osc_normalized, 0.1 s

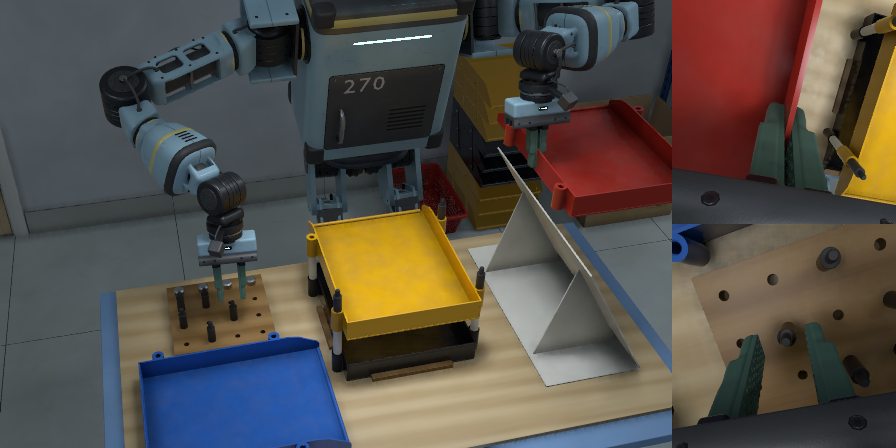R 462 -413 95, 26 -2 -97, -9 -100 0, 32. L 497 177 337, 26 0 -97, 0 -100 0, 3. Base. Camera 1759 -515 1240, -77 19 -60, 23 97 0

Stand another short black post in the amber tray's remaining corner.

[0.001, -0.001, -0.064, 0.000, 0.000, 0.000, 0.43, 0.000, 0.000, 0.000, 0.000, 0.000, 0.000, 0.99, 0.000, 0.000, 0.000]
